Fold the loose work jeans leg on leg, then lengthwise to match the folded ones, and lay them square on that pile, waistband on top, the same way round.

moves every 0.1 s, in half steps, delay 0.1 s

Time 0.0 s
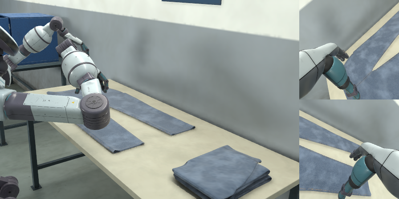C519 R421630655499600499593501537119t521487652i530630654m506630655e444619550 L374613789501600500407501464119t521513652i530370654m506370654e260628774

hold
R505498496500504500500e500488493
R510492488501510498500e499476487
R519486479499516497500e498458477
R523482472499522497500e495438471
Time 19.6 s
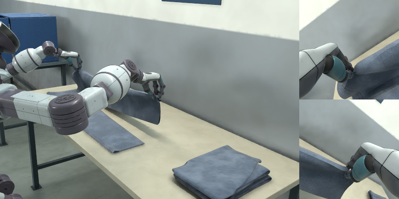C519 R506629636533591524573459554000t522545654i530565656m506564654e429604500 L371639815535591522424542451000t521454654i531437655m506438654e233654764

hold
L499500502
R501500498
hold
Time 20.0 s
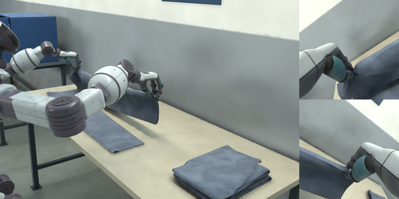C519 R505628635534591525573458554000t522545654i530565656m506564654e428604498 L370639814536591522424542451000t521454654i531437655m506438654e231653763

hold
hold
hold
hold
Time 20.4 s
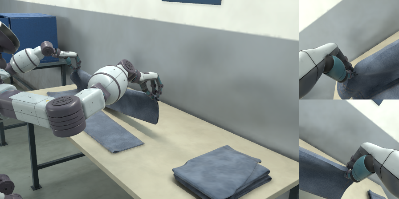C519 R505628635534591525573458554000t522545654i530565656m506564654e428604498 L369639814536591522424542451000t521454654i531437655m506438654e231653763

hold
hold
hold
hold
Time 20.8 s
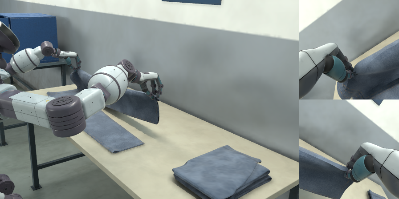C519 R505628635534591525573458554000t522545654i530565656m506564654e428604498 L370639814536591522424542451000t521454654i531437655m506438654e231653763

hold
hold
hold
hold
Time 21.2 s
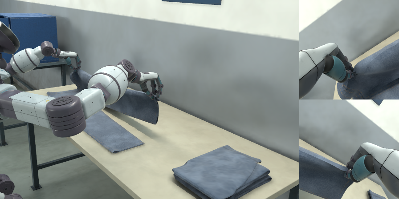C519 R505628635534591525573458554000t522545654i530565656m506564654e428604499 L370639814536591522424542451000t521454654i531437655m506438654e231653763

hold
hold
hold
hold
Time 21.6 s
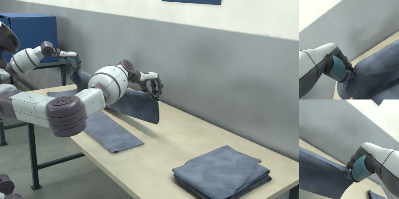C519 R505628635534591525573458554000t522545654i530565656m506564654e428604499 L370639814536591522424542451000t521454654i531437655m506438654e231653763

hold
hold
hold
hold
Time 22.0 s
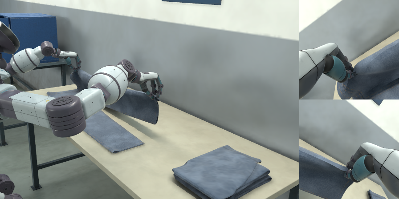C519 R505628635534591525573458554000t522545654i530565656m506564654e428604499 L370639814536591522424542451000t521454654i531437655m506438654e231653763

hold
hold
hold
hold
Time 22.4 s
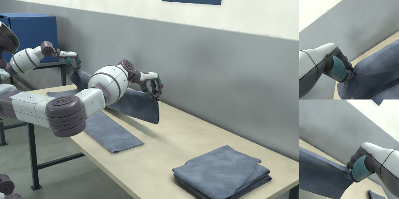C519 R505628635534591525573458554000t522545654i530565656m506564654e428604499 L370639814536591522424542451000t521454654i531437655m506438654e231653763

hold
hold
hold
hold
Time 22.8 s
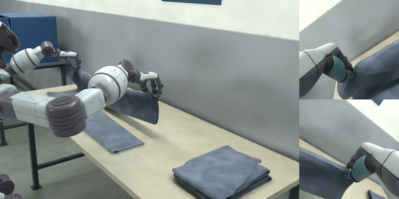C519 R505628635534591525573458554000t522545654i530565656m506564654e428604499 L370639814536591522424542451000t521454654i531437655m506438654e231653763

hold
hold
hold
hold
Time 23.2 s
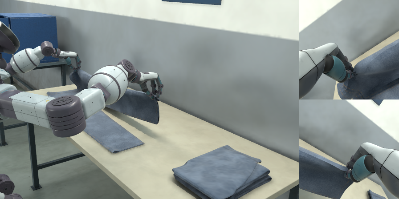C519 R505628635534591525573458554000t522545654i530565656m506564654e428604499 L370639814536591522424542451000t521454654i531437655m506438654e231653763

hold
hold
hold
hold
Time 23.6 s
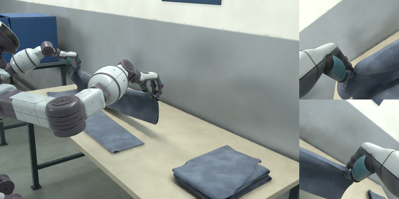C519 R505628635534591525573458554000t522545654i530565656m506564654e428604499 L370639814536591522424542451000t521454654i531437655m506438654e231653763

hold
hold
hold
hold
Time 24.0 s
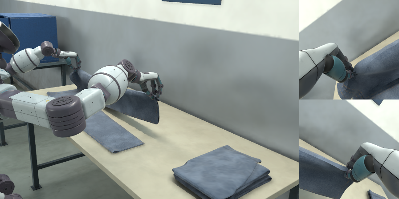C519 R505628635534591525573458554000t522545654i530565656m506564654e428604499 L370639814536591522424542451000t521454654i531437655m506438654e231653763

hold
hold
hold
hold
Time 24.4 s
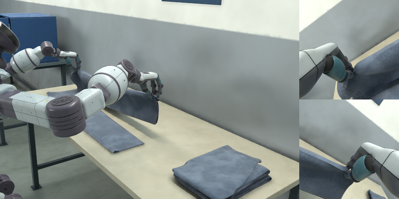C519 R505628635534591525573458554000t522545654i530565656m506564654e428604499 L370639814536591522424542451000t521454654i531437655m506438654e231653763

hold
hold
hold
hold
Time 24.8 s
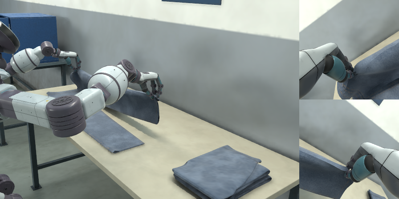C519 R505628635534591525573458554000t522545654i530565656m506564654e428604499 L370639814536591522424542451000t521454654i531437655m506438654e231653763

hold
hold
hold
hold
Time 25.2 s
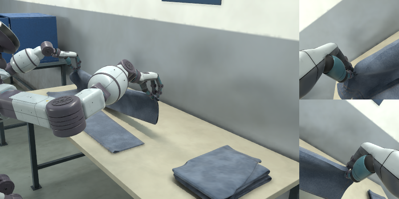C519 R505628635534591525573458554000t522545654i530565656m506564654e428604499 L370639814536591522424542451000t521454654i531437655m506438654e231653763

hold
hold
hold
hold
hold
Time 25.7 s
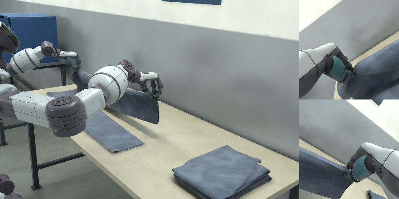C519 R505628635534591525573458554000t522545654i530565656m506564654e428604499 L370639814536591522424542451000t521454654i531437655m506438654e231653763

hold
hold
hold
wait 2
R499508494 L494498498503500499500
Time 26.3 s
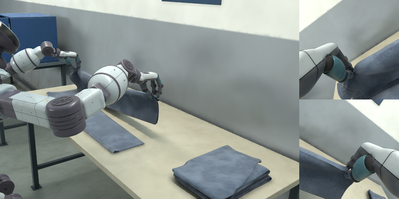C519 R505628635534591525573458554000t522545654i530565656m506564654e428604499 L370639814536591522424542451000t521454654i531437655m506438654e231653763

R496516492501500498500 L491500496
R492524490502500497500 L486500493501502498500
R488528490502500497500 L485500490502502497500
R484536487502500497500 L482500488503502495500e462486489
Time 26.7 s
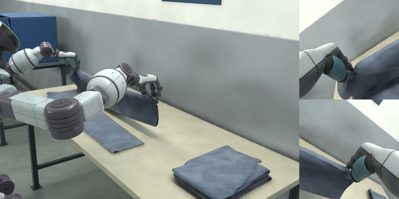C519 R503632634535590526572456554000t522545654i530565656m506564654e427606497 L368639813537590523424543452000t521454654i531437655m506438654e229653762

R482540483502500497500 L478504486
R480542482503500495500 L475504483503502495500
R479542481503500495500 L474506481503502495500
R474540481503500495500 L473508482503502495500
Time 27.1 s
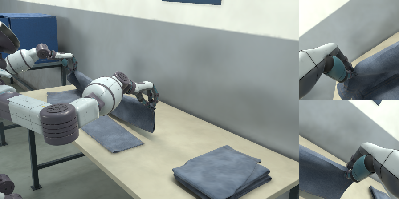C519 R500640631538588528571453553000t522545654i530565656m506564654e424609493 L364640810541588524425547454000t521454654i531437655m506438654e221650760

R473538480506500494500 L472510481503502495500
R472536477506500494500 L472514481504502493500
R472534474504500493500 L471516479504502493500
R469534475503500495500 L469518477503502495500
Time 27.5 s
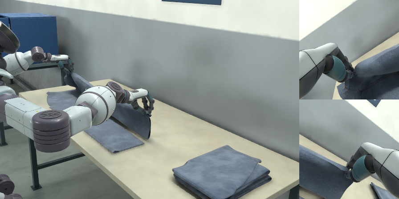C519 R494648627541586531569448551000t522545654i530565656m506563654e418613487 L358642806545586526426552456000t521454654i531437655m506438654e212651755

R467536474503500495500 L469522477503504495500
R464538471503500495500 L469524477503504495500
R462538467504500493500 L468528476503504495500
R460536466504500493500 L466530475503504495500
